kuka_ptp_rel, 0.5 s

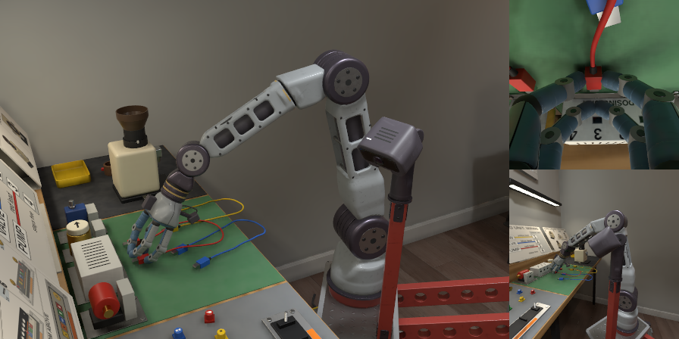R joints -27 7 114 19 25 -118, 802 292 27, 44 38 -82, -65 76 0, 14, tips 18 -15 147, 18 15 147, -18 7 147, -18 -5 147. Torso joints 99. Base. Camera 317 1211 698, 20 -88 -42, -98 -22 -1

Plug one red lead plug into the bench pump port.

PTP_REL {A1 -0.41, A2 -1.89, A3 -2.32, A4 -2.87, A5 3.91, A6 3.45}
GRIP(0.0)
SET_thumb({thumb_x 0.0, thumb_y 26.6, thumb_z -16.9})
SET_index({index_x 0.0, index_y -35.6, index_z -25.2})
SET_middle({middle_x 0.0, middle_y -34.5, middle_z -30.2})
SET_ring({ring_x 0.0, ring_y 33.5, ring_z -30.4})
